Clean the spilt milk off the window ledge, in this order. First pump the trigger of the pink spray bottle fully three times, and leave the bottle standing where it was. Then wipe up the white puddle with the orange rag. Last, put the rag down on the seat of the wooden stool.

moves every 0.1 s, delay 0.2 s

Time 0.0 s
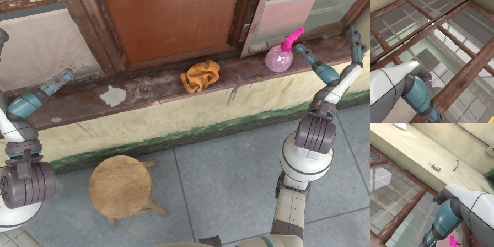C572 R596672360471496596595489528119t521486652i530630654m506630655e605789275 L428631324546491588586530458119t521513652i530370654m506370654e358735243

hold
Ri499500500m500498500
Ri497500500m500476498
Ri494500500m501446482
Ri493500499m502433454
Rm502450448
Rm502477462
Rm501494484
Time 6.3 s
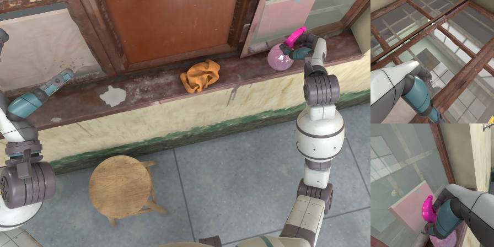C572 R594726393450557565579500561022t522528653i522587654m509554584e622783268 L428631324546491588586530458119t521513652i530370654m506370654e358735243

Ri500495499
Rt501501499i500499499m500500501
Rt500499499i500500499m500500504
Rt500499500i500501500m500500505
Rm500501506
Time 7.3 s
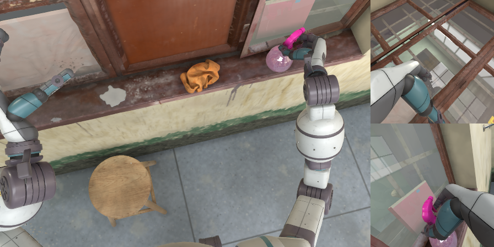C572 R594726393450558565579500561025t522526653i522590654m509554590e622783268 L428631324546491588586530458119t521513652i530370654m506370654e358735243

Rm500500496
Rm500500496
Rt501527492i504473492m500500496
Rt501526493i504475493
Rt500512497i502488497m500500499
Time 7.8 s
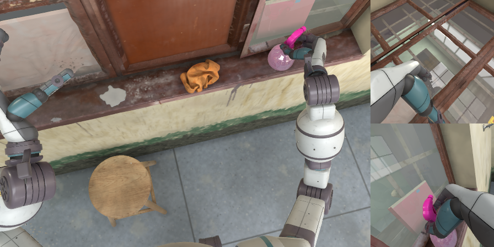C572 R594726392450558565579500561019t523531653i522586654m509554583e622783268 L428631324546491588586530458119t521513652i530370654m506370654e358735243

Rt500499500i500499500m500500502
Ri500501500
hold
Rt500503499i500496499
Rt500503499i500495499
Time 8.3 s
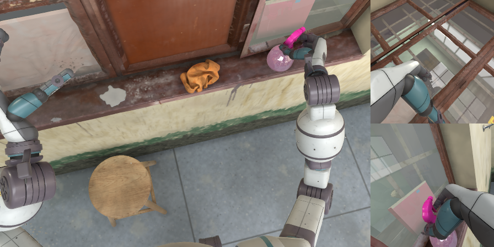C572 R594726393450558565579500561029t523524653i522593655m509554583e622783268 L428631324546491588586530458119t521513652i530370654m506370654e358735243

Rt500499499i500498499m500500501
Rt499497500i500500499m500500505
Rt499497500i500501500m500500507
Rt499499500m500500508
Rt500512499i501489499m500500503
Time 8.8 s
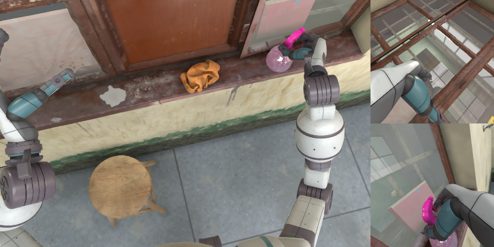C572 R594726393450558565579499561033t522522653i521595654m509554586e622783268 L428631324546491588586530458119t521513652i530370654m506370654e358735243

Rt501524496i503477496m500500497
Rt502531493i504469493
Rm500500496
Rt501527493i504474493m500500496
Rt501527493i504474493m500500496
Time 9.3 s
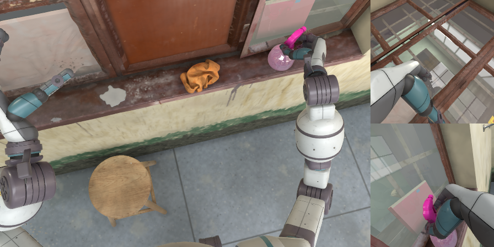C572 R594726393450558565579500561019t523531652i522587654m509554588e622783268 L428631324546491588586530458119t521513652i530370654m506370654e358735243

Rm500500496
Rm500500496
Rt501525493i504475493
Rt501512497i502488497m500500499
Rt500499500i500499500m500500502
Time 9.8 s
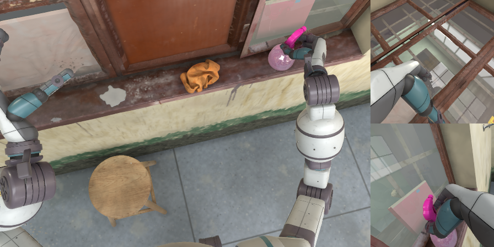C572 R594726392450558565579500561019t523531653i522587654m509554582e622783268 L428631324546491588586530458119t521513652i530370654m506370654e358735243

Ri500501500
Rm500500502
Rt500503499i500496499
Rt500503499i500495499
Rt500499499i500498499m500500501
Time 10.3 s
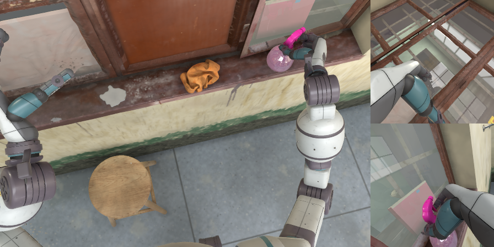C572 R594726393450557565579500561029t522525653i522595655m509554583e622783268 L428631324546491588586530458119t521513652i530370654m506370654e358735243

Rt499494500i500503500m500500505
Rt499493500i500504500m500500507
Rt499493500i500504500m500500507
Rt500497500i500503500
Ri500501500m500500502
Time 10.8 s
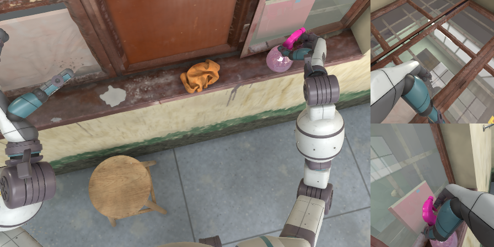C572 R594726393450558565579500561035t522520653i521598654m509554588e622783268 L428631324546491588586530458119t521513652i530370654m506370654e358735243

R503496496t500498500i500503500m500500501
R509489488t500495500i500505500
R514484482i500504500
R516481479
R518477475
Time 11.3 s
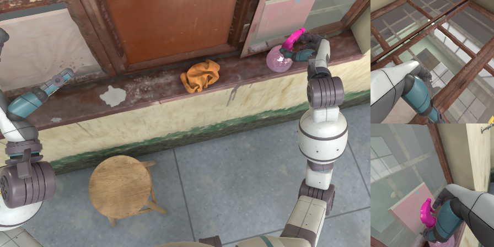C572 R596724390450558565579500561043t522515653i521602654m509554592e624782268 L428631324546491588586530458119t521513652i530370654m506370654e358735243

R520473470
R507475467
R485479466
R464487471
R452495479498499499500t500502500i500499500e496495512
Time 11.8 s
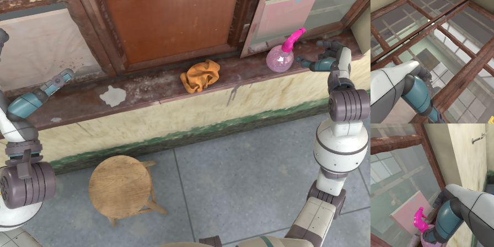C572 R604712376450557565579499561047t522512653i521604654m509554592e630779265 L428631324546491588586530458119t521513652i530370654m506370654e358735242

R446502486i500498500e492496515
R445504490e487498518 L500500500
R445507494e482500520
R445510498e478501520
R446512502499499500500e475502520
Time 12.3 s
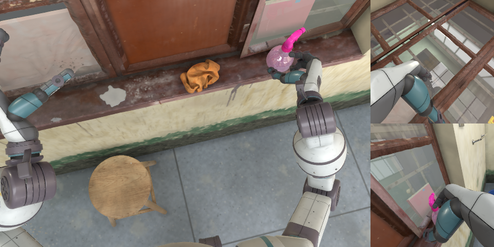C572 R577709364451558565579499561044t521513653i521603654m509554592e626777271 L428631324546491588586530459119t521513652i530370654m506370654e358735243

R447514504e473503519
R447515506499499500500e471504519
R447515507e468505518
R448515507e467505517
R448516507e466506514
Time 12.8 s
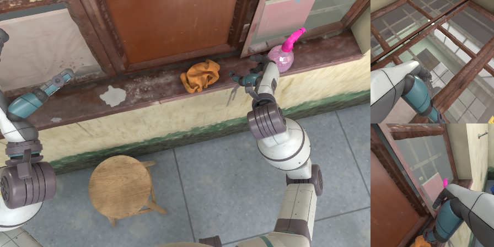C572 R547716365451559564579500562044t521513653i521602654m509554592e613779282 L428631324546491588586530459119t521513652i530370654m506370654e358735243

R453519508499500499500e469507510
R460522510e476508504
R473524511500499500500
R486521510
R496514506
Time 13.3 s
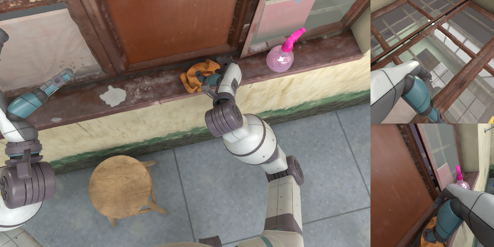C572 R522727370451561563579499561044t522513653i521602654m509554592e596782288 L428631324546491588586530458119t521513652i530370654m506370654e358735243

hold
R500500500
R500500500
Ri500499500
R500506501t500504500i500496500
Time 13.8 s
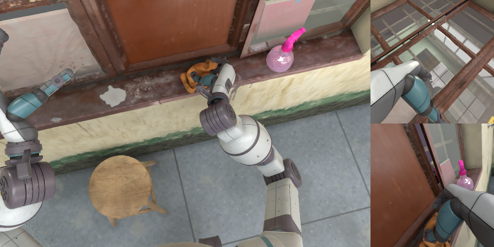C572 R520731372451560563578500562044t522513653i521602654m509554592e594785286 L428631324546491588586530458119t521513652i530370654m506370654e358735243

R498514502t500505500i500495500
R497522504t500505500i500495500
R497526505t500505500i500495500
R497527505
R496527504t500503500i500496500
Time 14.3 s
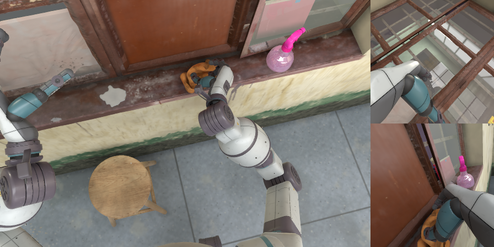C572 R519737373451560563578500562038t522518653i521598654m509554592e595787283 L428631324546491588586530458119t521513652i530370654m506370654e358735243

R496525504t501513499i502487499m500500497
R497520503500500501500t501522496i503479496m500499496
R499513502t502528494i504473494
Rt502525493i504476493m500500496
R500499500t502518495i503483495m500500496
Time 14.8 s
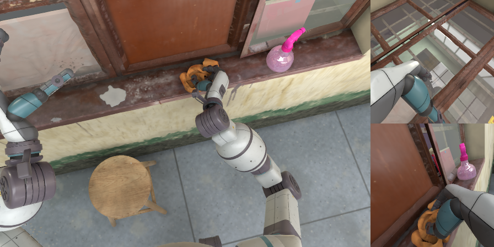C572 R517751375450560563578500562010t522535651i524579652m509553589e596793275 L428631324546491588586530458119t521513652i530370654m506370654e358735243

Rt501513497i502488497m500500496
Rt501514496i502487496m500500496
R500501500t501516495i502484495m500500496
Rt501518494i503482493m500500496
R500501500t501519494i503481493m500501497
